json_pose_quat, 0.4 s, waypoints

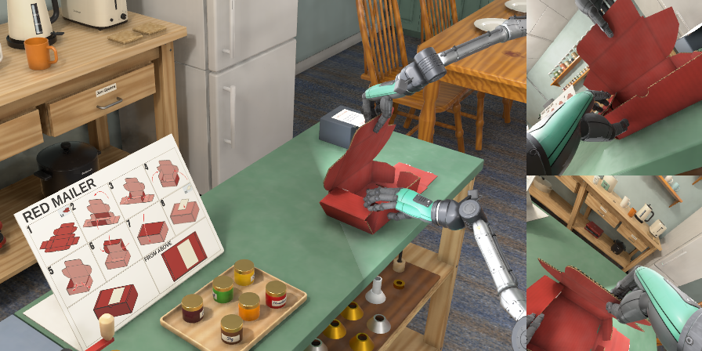R 621 -19 1040, 8 0 -100, 100 -5 8, 0, tips 15 37 124, 21 50 126, 4 51 125, -12 49 120, -27 50 109. L 517 83 865, 63 0 -78, -78 -1 -63, 59, tips 33 -43 123, 22 -122 117, 7 -111 126, -12 -103 121, -28 -93 108. Base. Camera 7 1441 1805, 47 -73 -50, -84 -55 1
{"right": {"position": [0.621, -0.019, 1.040], "rotation": [0.030, 0.726, 0.687, 0.029], "gripper": 0.000, "thumb": [0.015, 0.037, 0.124], "index": [0.021, 0.050, 0.126], "middle": [0.004, 0.051, 0.125], "ring": [-0.012, 0.049, 0.120], "little": [-0.027, 0.050, 0.109]}, "left": {"position": [0.517, 0.083, 0.865], "rotation": [0.234, -0.671, 0.663, -0.236], "gripper": 0.059, "thumb": [0.033, -0.043, 0.123], "index": [0.022, -0.122, 0.117], "middle": [0.007, -0.111, 0.126], "ring": [-0.012, -0.103, 0.121], "little": [-0.028, -0.093, 0.108]}, "base": [0.000, 0.000, 0.000]}

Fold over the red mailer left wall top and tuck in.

{"right": {"position": [0.623, -0.020, 1.037], "rotation": [0.029, 0.726, 0.686, 0.027], "thumb": [0.016, 0.057, 0.116], "index": [0.020, 0.038, 0.120], "middle": [0.005, 0.048, 0.124], "ring": [-0.012, 0.047, 0.119], "little": [-0.027, 0.049, 0.108]}, "left": {"position": [0.518, 0.082, 0.861], "rotation": [0.229, -0.673, 0.664, -0.232], "gripper": 0.058, "thumb": [0.033, -0.042, 0.123], "index": [0.022, -0.121, 0.116], "middle": [-0.001, -0.112, 0.123], "ring": [-0.012, -0.104, 0.122]}}
